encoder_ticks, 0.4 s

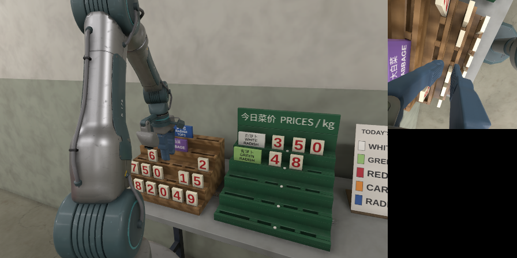R joints -20 20 114 -3 43 -68, 493 158 172, 6 -1 -100, -100 1 -6, 20. Torso joints 138. Base. Camera -222 -318 593, 84 42 -35, 42 -90 -6
1823,2273,3345,2018,2535,1275,20,138,0,0,2048

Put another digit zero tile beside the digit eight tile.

1760,2318,3339,2022,2497,1335,20,138,0,0,2048
